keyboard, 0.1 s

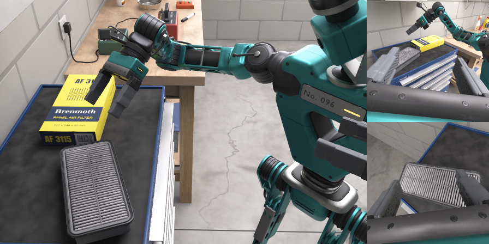R -182 461 678, -51 61 -60, -68 15 72, 94. L 247 366 445, -75 7 66, 66 15 74, 94. Camera 698, 0 60 80, 100 0 0

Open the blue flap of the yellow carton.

R> a7 f13 s6 i2 e3 l2
